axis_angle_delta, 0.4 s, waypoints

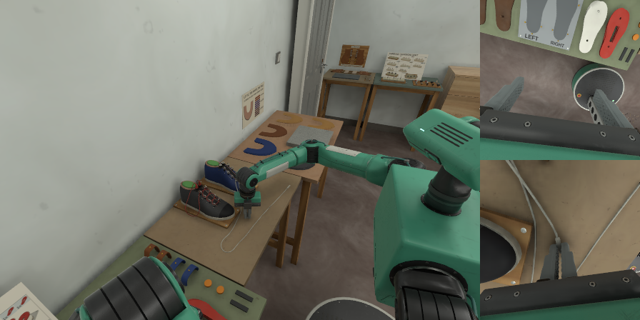R 615 -122 17, 0 1 -100, -91 -42 0, 6. L 456 533 367, 0 0 -100, 0 -100 0, 110. Base. Camera 314 599 817, 35 -76 -54, -91 -41 -2

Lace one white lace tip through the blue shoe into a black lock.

right position: 0.3 -0.5 -0.5; rotation: -0.79 -0.60 -0.12 0.1; gripper: 0.0
left position: 0.0 0.1 0.0; rotation: 0.51 -0.86 0.05 0.1
base: 0.0 0.0 0.0
